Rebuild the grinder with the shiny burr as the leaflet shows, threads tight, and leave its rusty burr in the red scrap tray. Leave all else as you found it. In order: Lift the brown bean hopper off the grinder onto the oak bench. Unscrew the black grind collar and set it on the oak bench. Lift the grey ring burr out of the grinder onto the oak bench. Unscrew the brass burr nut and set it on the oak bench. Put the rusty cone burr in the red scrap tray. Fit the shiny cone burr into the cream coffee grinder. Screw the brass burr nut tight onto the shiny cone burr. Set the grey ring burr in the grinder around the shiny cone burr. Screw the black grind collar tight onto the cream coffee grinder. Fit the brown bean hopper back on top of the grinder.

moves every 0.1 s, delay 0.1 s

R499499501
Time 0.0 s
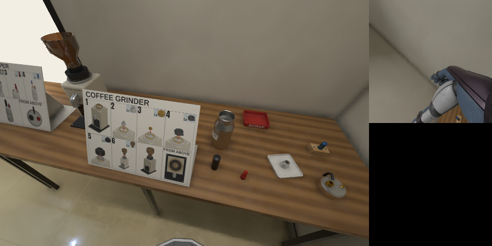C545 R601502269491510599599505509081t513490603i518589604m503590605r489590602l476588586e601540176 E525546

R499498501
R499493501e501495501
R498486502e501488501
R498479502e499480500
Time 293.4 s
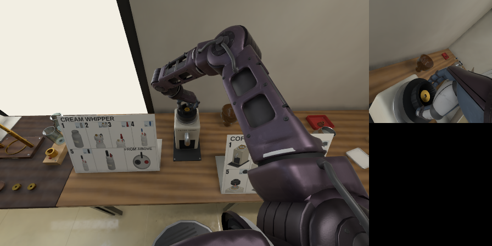C551 R503622367500600501597499526050t513508605i520570606m505570605r491536547l482535542e523541324 E478551

R499500500499501500500
hold
hold
R499500499499500500500t504520498i498491499m500490498
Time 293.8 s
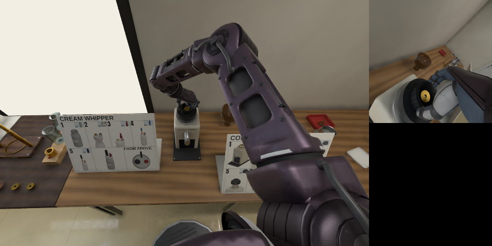C551 R502622367500600501597499525050t513507605i520570606m505570605r491536547l482535542e522541324 E478551

R499500499499497500500t500502500i500499500m500499500
R499500499500491500500t500498500i500502500m500502500
R498500499500482500500t500497500i500504500m500504500
R499500499499466500500t500491499i500509500m500509500r500500501l500500501
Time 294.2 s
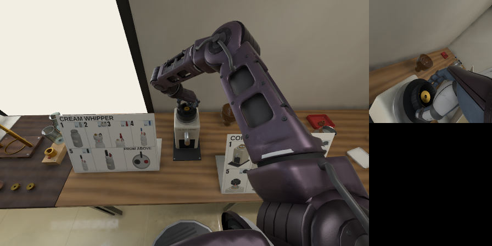C551 R502622366500600501594499533055t513504605i520572606m504572605r491536547l482535542e523540323 E478551

R499499498499451500500t500489499i500510500m501510500r500499503l500498504e538490501
R499499496499443500500t500494500i500505500m501506500r501497504l500499503e557502502
R499499497500440501500t500499501r500498505l501499505e569516500
R499499499500440501500t500502501r500499503e571526495
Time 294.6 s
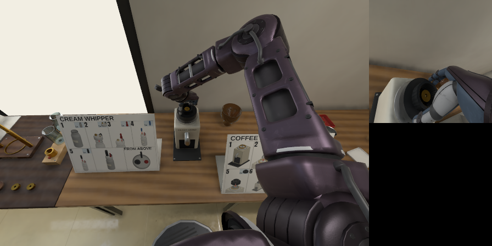C551 R502622366501600499554500584073t513495604i520581606m505581605r492534550l481534545e536538324 E478551

R499499500501440501500t500502500l501499503e569531489
R500498500501442500500r500500502e556524485
R501499499501444500500l500500502e542515485
R500500499500451500500r500500502
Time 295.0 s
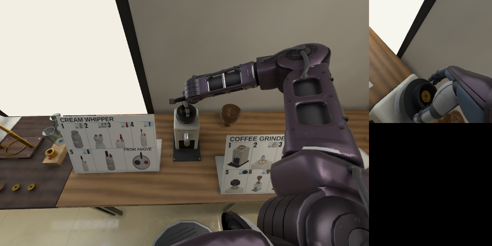C551 R501622366501600499476501597070t513498604i520580606m505581605r492534553l482533549e561547320 E478551

R500498500500460501500
R500499500500466501500r500500501
R500499500500469500500
R500499501501469500500
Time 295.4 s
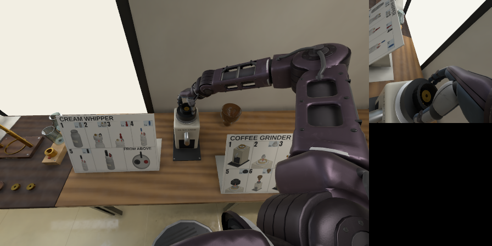C551 R502622366501600499425501566070t513498604i520580606m505581605r492534555l482533550e567546317 E478551

R500500501501469500500
R500500499500469500500
R499500498500465500500
R499499498500456500500
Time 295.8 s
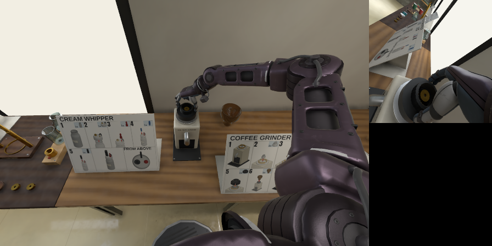C551 R502622366501600500404501528071t513498604i520580606m505581605r492534555l482533550e567555318 E478551

R499499499500447500500
R499499499500441500500e452518515
R498500498500446501500
R498499498500466501500
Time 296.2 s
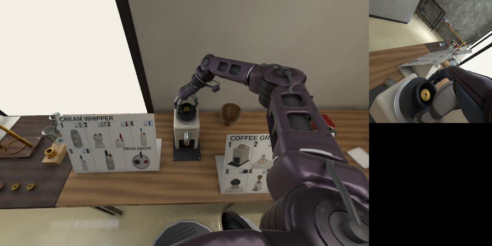C551 R502622366500600500410500457071t513498604i520580606m505581605r492534555l482533550e551563323 E478551

hold
R501499498
hold
hold
